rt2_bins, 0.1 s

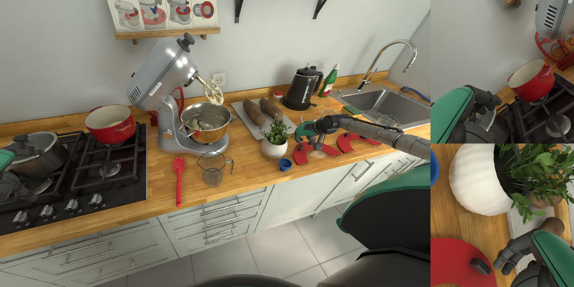R 477 -628 972, 6 -49 -87, 89 42 -17, 23, tips 15 28 124, 23 66 125, 6 66 125, -10 40 66, -22 39 60. L 479 305 1165, 43 -5 -90, -90 8 -43, 96, tips 15 12 123, 21 -106 124, 4 -106 125, -13 -107 122, -28 -104 102. Base. Head -21 43. Camera 78 -29 1514, 68 -25 -69, -35 -94 0

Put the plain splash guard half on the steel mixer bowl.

0 128 130 123 128 128 128 194 128 128 128 128 128 128 128 128 128 128 128 128 128 128 128 128 128 128 128 128 128 0 128 128 128 128 128 128 128 128 128 128 128 128 128 128 128 128 128 128 128 128
